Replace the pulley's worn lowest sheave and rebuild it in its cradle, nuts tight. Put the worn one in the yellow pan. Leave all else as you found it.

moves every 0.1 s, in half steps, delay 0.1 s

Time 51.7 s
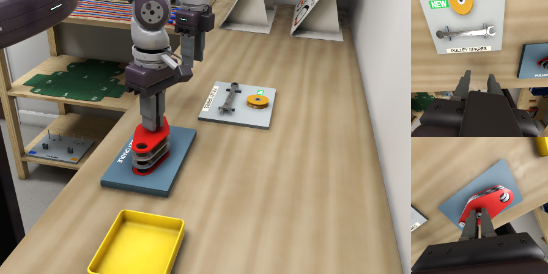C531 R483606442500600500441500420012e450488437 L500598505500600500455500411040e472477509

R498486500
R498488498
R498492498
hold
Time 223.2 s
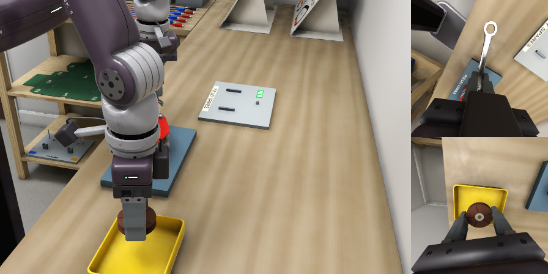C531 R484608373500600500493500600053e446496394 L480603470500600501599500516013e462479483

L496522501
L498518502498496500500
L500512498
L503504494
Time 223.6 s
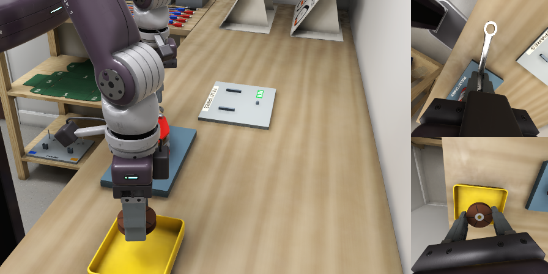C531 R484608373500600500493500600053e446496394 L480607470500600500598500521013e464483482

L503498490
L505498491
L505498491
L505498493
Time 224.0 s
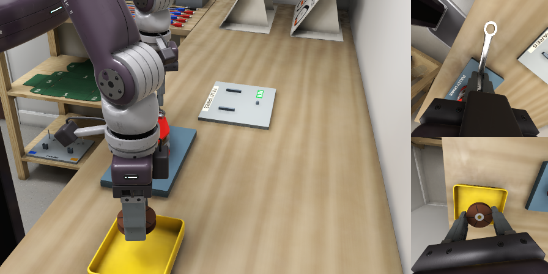C531 R484608373500600500493500600053e446496394 L481608468500600500598500521013e464484481

L502498496
hold
hold
hold
hold
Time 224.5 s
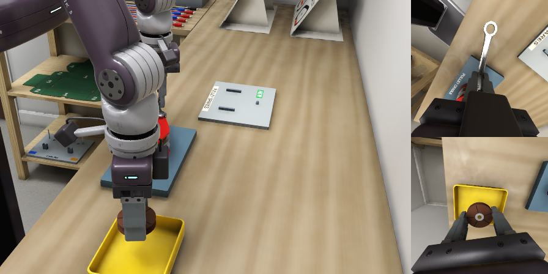C531 R484608373500600500493500600053e446496394 L481608467500600500598500521013e464484480

L502498502500506500500
L506498503500514500500
L510498503500522500500
L512498503500526500500
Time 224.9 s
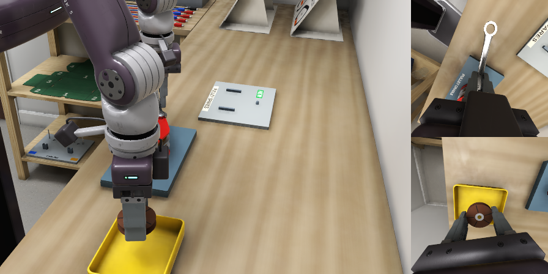C531 R484608373500600500493500600053e446496394 L482608467500600500599500514013e464485480

L514498504500528500500
L514498504498530498500
L514498502498532498500
L514498502498530498500
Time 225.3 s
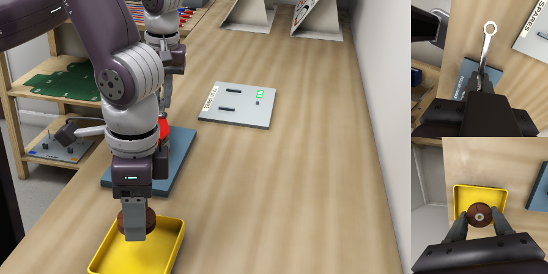C531 R484608373500600500493500600053e446496394 L485608467500600500600500494013e466485481

L514498502498530500500
L514498500500530500500
L514498500500532500500
L514500498498532498500
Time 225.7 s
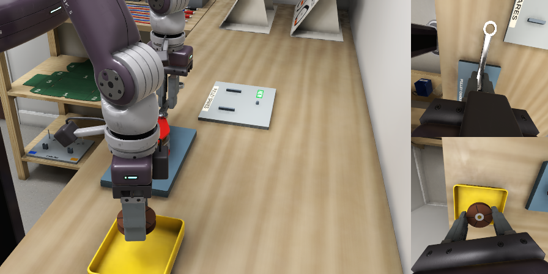C531 R484608373500600500493500600053e446496394 L488608467500600501597501474013e467486481

L512500498498530500500
L512500498498530500500
L513498496498532500500
L513498496500532498500
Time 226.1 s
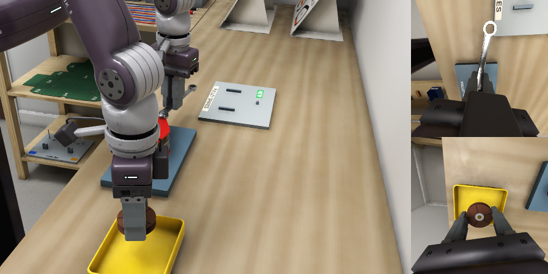C531 R484608373500600500493500600053e446496394 L491608466500600500589500454013e468486481

L511498493498532498500
L511498493498532498500
L511498493500532500500
L511498491500532500500
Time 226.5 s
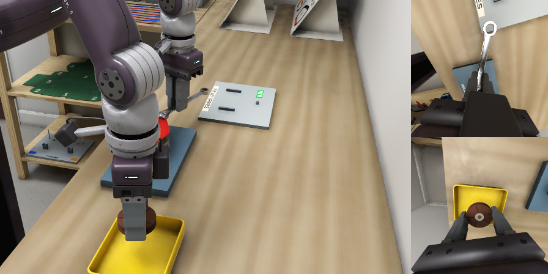C531 R484608373500600500493500600053e446496394 L494608464500600500577500437013e469487481

L509500491498532498500
L509500491498532498500
L509498491498532500500
L507498491498532500500
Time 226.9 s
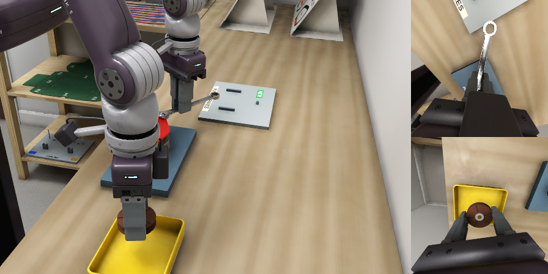C531 R484608373500600500493500600053e446496394 L496608462500600500563500422013e470488480

L507498489498532500500
L507498489498532500500
L505498489498532500500
L505498489498532498500
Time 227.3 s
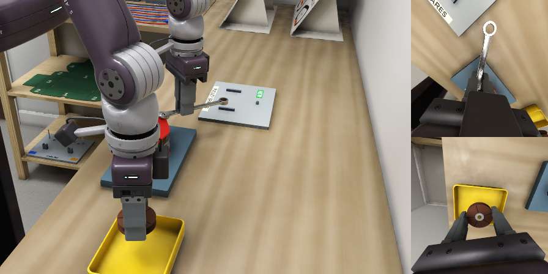C531 R484608373500600500493500600053e446496394 L497608460500600500545500411013e470489479

L504498486498534500500
L504498486500534500500
L504498486500534500500
L502498486498534500500
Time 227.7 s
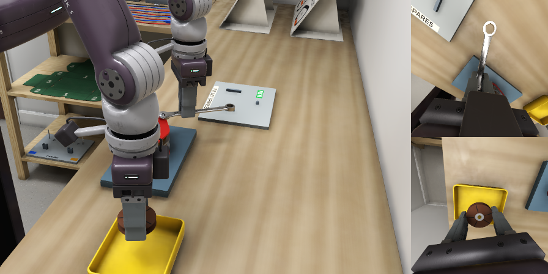C531 R484608373500600500493500600053e446496394 L499608457500600500526500403013e470490478

L502498486498534500500
L500498486498534500500
L500498486498534500500
L498498486498532500500
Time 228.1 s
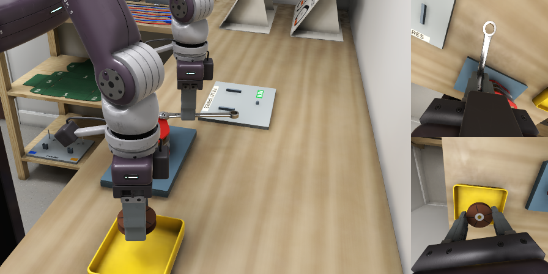C531 R484608373500600500493500600053e446496394 L499608454500600500505500400013e470491477

L498498486498534500500
L498498486498534500500
L496500485500534500500
L496500487500532500500
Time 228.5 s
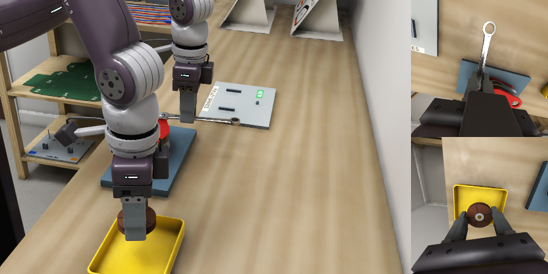C531 R484608373500600500493500600053e446496394 L499608451500600500484500401013e469492475

L495500491498522500500
hold
hold
L497498506500496500500
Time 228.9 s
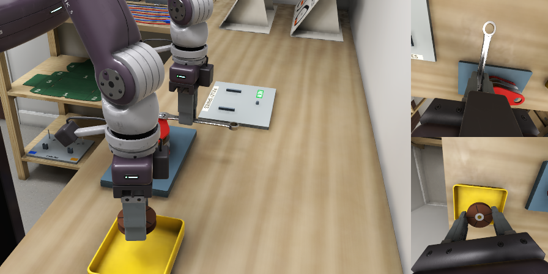C531 R484608373500600500493500600053e446496394 L499608450500600500475500403013e469492474

L499498510500486500500
L501498510500486500500
R498496502
L505498505
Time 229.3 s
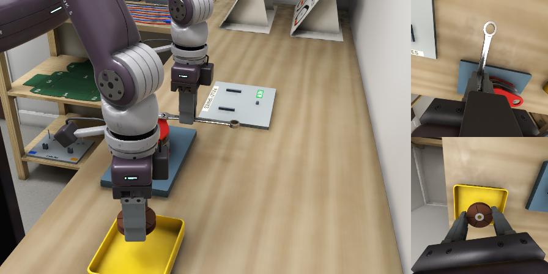C531 R484608373500600500493500600053e446496394 L499608451500600500481500402013e469492475

L510498503
L514498504
L516498504
L512490503
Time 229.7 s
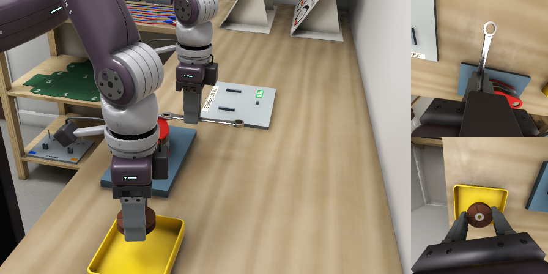C531 R484608373500600500493500600053e446496394 L502608451500600500482500402013e470493475

L508480503
L504474502
L502476502
L502484502
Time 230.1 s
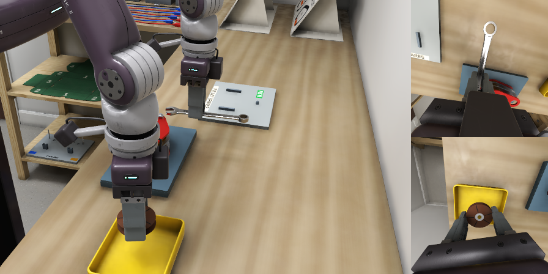C531 R484608373500600500493500600053e446496394 L504604452500600500482500402013e470491476

L500492502
hold
L498498502
L498500500
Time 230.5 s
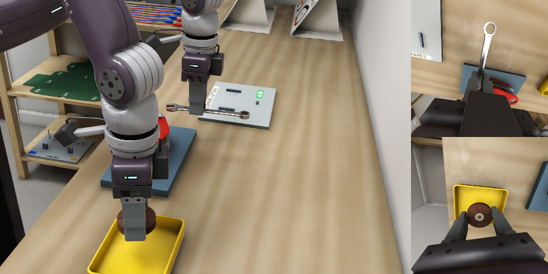C531 R484608373500600500493500600053e446496394 L504603452500600500482500402013e470490477

L493498489
L489498472498504500500
L485498456498508500500
L483498445500512500500
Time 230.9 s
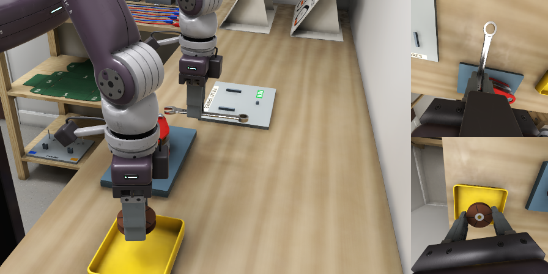C531 R484608373500600500493500600053e446496394 L503603447500600500480500402013e469490475

L486498454500510500500
L488498466500506500500
L494498483
L496498498
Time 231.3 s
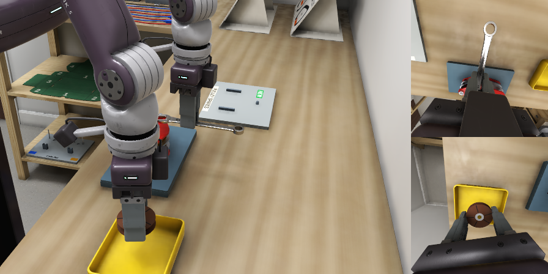C531 R484608373500600500493500600053e446496394 L500603438500600500474500403013e467493470

L498498504498500500500
hold
hold
hold
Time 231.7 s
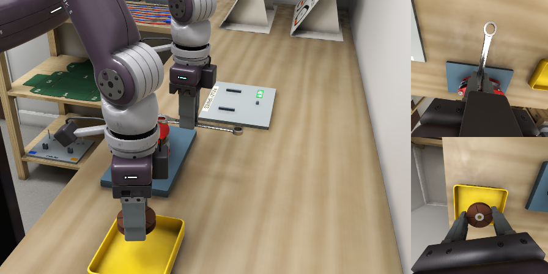C531 R484608373500600500493500600053e446496394 L500603438500600500474500403013e467493469

hold
L500506502
L498516502
L498520502500498500500
L496518501
